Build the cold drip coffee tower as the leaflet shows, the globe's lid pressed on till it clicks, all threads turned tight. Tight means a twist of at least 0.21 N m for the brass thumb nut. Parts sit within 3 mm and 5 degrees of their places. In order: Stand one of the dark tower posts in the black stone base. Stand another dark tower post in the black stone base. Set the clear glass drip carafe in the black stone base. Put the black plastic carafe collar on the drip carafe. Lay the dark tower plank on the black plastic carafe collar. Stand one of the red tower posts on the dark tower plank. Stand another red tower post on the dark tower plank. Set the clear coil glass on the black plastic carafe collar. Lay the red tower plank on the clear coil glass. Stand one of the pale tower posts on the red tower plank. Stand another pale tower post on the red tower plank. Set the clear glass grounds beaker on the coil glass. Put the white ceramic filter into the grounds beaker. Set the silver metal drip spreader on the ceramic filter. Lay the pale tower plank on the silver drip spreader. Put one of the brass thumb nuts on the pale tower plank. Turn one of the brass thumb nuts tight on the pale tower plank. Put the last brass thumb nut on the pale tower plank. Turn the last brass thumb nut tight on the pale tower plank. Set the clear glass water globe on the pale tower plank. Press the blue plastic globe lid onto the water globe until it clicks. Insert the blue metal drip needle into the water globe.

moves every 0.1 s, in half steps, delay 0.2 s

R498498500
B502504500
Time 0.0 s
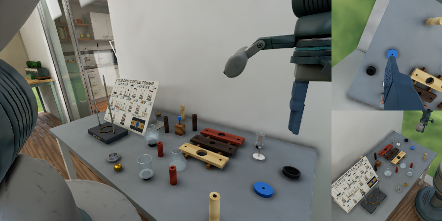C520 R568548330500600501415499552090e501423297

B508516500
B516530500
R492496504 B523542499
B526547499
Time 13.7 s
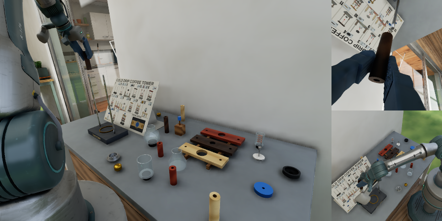C520 R396504476511583555402500520021e420447351

R500498496
R496500492
R493502488502500502500
R493502488
R493500490
R496504492
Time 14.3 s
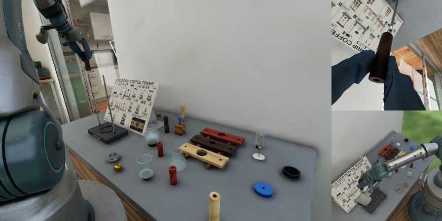C520 R395505475511582556402500520021e420447350

R498508494
R500508496
R500508498
R500508498
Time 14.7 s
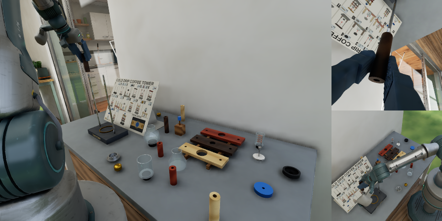C520 R394507474511582556402499520021e420446349

R502508496
R502508496
R502508496
R500508498
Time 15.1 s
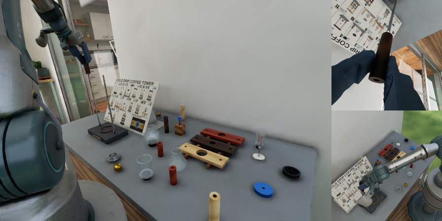C520 R394509475511582556402500520021e420446349

R500508496
R500508496
R502508496
R502508498
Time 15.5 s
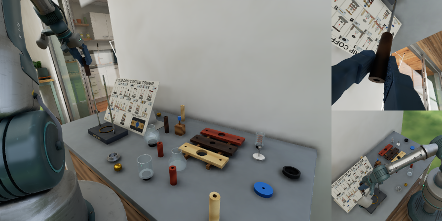C520 R394512474511582556402499520021e420447350

R502506498
R500502498
hold
hold
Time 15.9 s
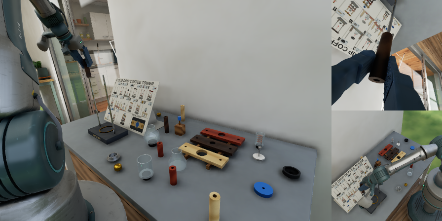C520 R394514475511582556402499520021e420447350

R502500496
R502514496
R500532496
R500552496
R500566496
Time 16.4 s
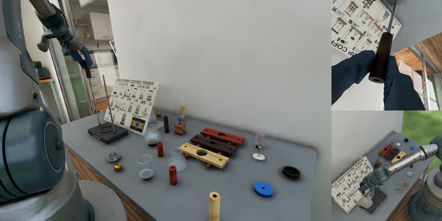C520 R394515474511582556402499520021e420447350

R502572496
R500572496
R500572496
R500572496500498502500
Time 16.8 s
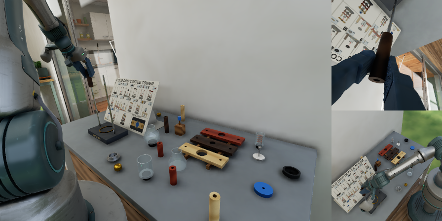C520 R394528475511582556402500520021e419448352

R500572496
R500570496
R500572496
R500572496
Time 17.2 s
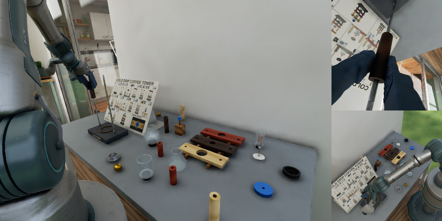C520 R394544475510582556402499519021e418451356

R500572496
R500572496
R500572496
R500572496
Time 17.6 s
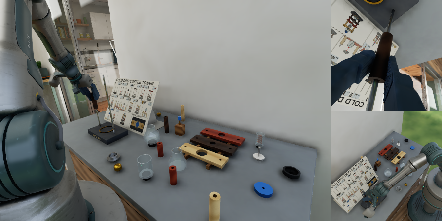C520 R394559475510582556402499519021e416456362

R498570496
R498568496
R498554494
R498538494
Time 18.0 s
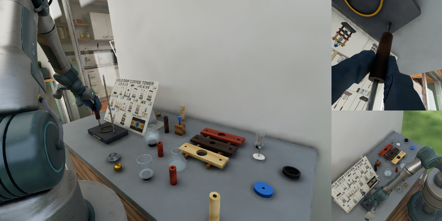C520 R394575475511582556402499520021e413462368

R498522496
R498514496
hold
hold
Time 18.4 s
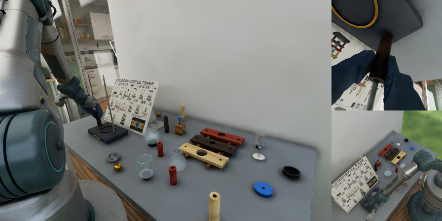C520 R394584475511582556402499519021e412466372

R498498496498500502507
R498498496498500502515
hold
R500494498
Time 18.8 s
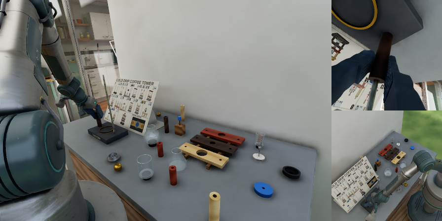C520 R394585475511582556402499519021e411467373

hold
hold
hold
R497482488
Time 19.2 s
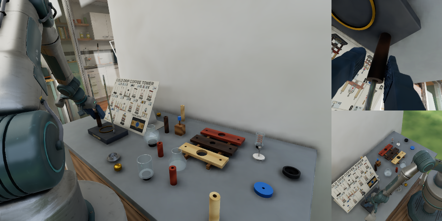C520 R393585475510583556402499519036e411467373

R495466474
R493446450
R498440432500496498500
R512442415498490498500
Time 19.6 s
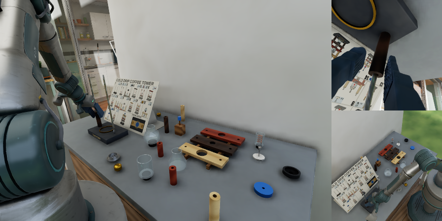C520 R393581472510582556402499519036e412464370

R527454406494486498500
R543464402492482498500
R551472401490476499500
R557476403490474499500
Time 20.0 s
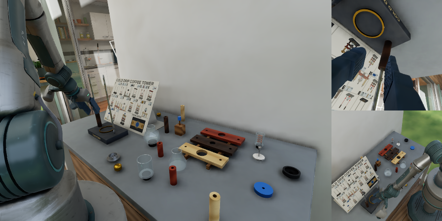C520 R396570455507583555401500512036e416452357

R557476407492476498500
R552478423494478498500
R547480441494480498500
R542484460494484498500
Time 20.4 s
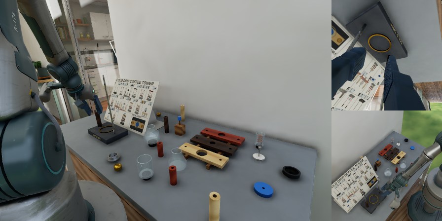C520 R407565436498586551400501494036e426442341

R540484468494486498500
R541484472496484498500
R543482476496482498500
R551478481496480498500
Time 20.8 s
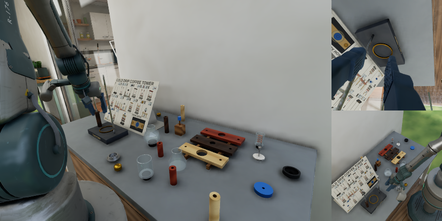C520 R415562428493588547402501482036e432438332

R561474487496476500500
R576470498496470502500
R589466509496464502500
R595464525498462500500
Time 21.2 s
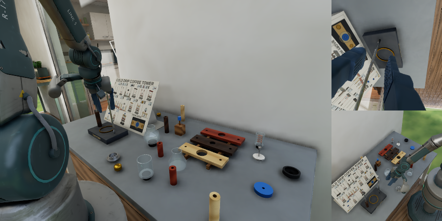C520 R426558425485589543406500467036e437436327

R596464535498462500503
R594464539500464502500
R594464541500464504500
R594464541502466504500
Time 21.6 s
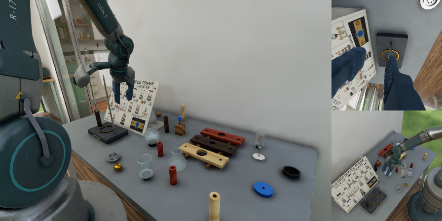C520 R446550431472589536418498442039e444437330

R594464541504466504500
R594466541506466504500
R594472541506464506500
R592492541506466506500
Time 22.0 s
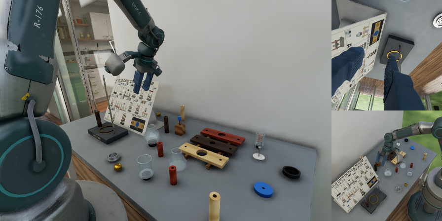C520 R465543439460587530436497423039e455442341

R588516539506468508500
R572548532506474506500
R553576523506482506500
R531596512506490504500
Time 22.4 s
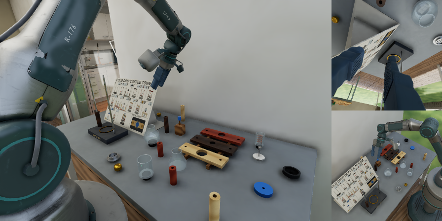C520 R484543448450584522457498410039e469453355

R514604507504494502500
R504604502
R500598500
R500576496
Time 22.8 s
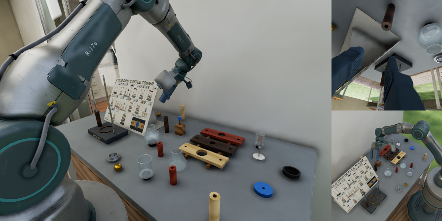C520 R491563451446581521464500407039e479466365

R498550498
R498524498
hold
hold
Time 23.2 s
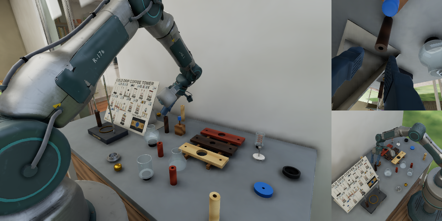C520 R491578451446581521464500407039e482473369

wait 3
R498498500
hold
hold
R498496498
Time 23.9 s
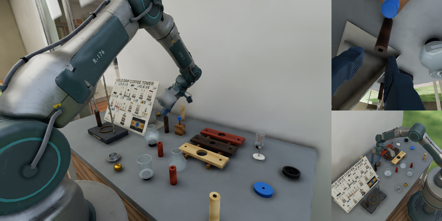C520 R491578451446582521464500407039e482473370

hold
R498498498
R498510500
R498524500
R498538500
R498542500
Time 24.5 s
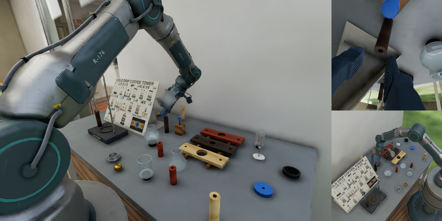C520 R490580451446582521464500407039e482474370

R498540500
R500534500
R500526500
R500518500
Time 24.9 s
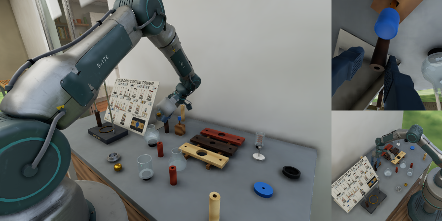C520 R490589452446582521464500407039e484478373

R500506500
hold
hold
R500498498500500498477
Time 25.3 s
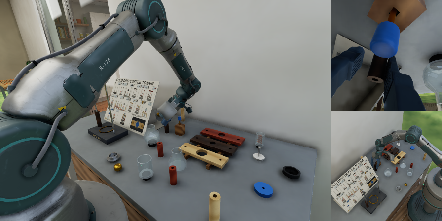C520 R490592452446582521464500407039e485481374

hold
R498498498500500500500
hold
hold
hold
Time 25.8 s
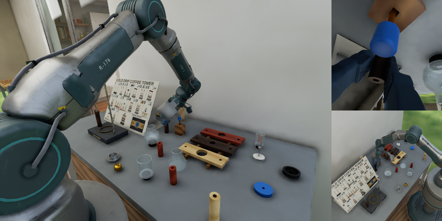C520 R490592452447582521464500407023e485481374

hold
R500496498500500500490
R500490498
R500480500
R498466500
R498452498
R500450498
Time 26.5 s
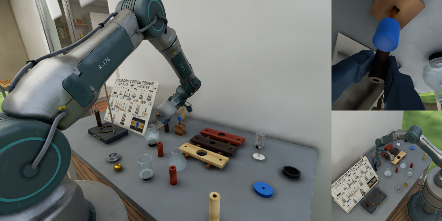C520 R490590452446582521464500407023e484480374

R500460498
R500476498
hold
hold
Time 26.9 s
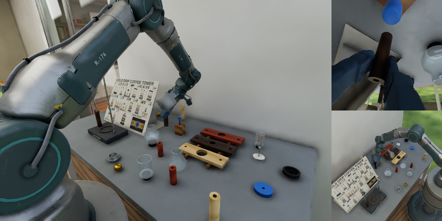C520 R490582452447582521464500407022e483476371

R498496500
hold
hold
R500498498
hold
